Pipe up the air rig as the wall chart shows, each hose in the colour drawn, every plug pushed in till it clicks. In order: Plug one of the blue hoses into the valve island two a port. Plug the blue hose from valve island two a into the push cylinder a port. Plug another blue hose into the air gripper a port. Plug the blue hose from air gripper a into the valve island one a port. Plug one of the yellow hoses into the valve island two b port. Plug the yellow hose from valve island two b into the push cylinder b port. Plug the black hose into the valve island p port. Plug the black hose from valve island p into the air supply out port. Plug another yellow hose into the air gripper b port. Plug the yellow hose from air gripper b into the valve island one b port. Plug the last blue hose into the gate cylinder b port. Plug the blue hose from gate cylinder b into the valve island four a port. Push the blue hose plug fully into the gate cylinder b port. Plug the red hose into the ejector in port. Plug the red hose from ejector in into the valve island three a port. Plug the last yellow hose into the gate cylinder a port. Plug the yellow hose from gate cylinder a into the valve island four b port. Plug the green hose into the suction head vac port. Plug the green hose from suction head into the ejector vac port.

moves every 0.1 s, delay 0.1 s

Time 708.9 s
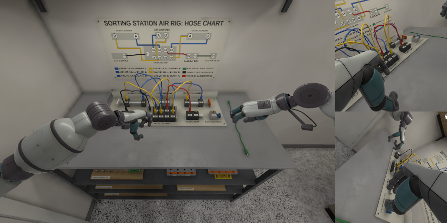C545 R592623354500592538401494512029t522533653i533583654m509583654e671565237 L472642350526596494458505409035t523480640i523404641m509446593e357614260 E500545

R553496490498497496500
R548497491498498496500
R540498493498499496500
R531499494498499497500
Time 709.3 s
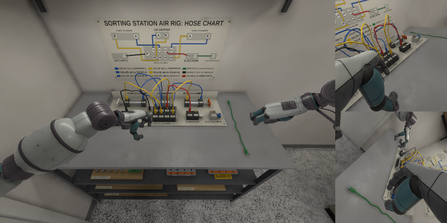C545 R613621350504593537400500509029t522533653i533583654m509583654e674547230 L472642350526596494458505409035t523480640i523404641m509446593e357614260 E500545

R518500497
R507500499
hold
hold
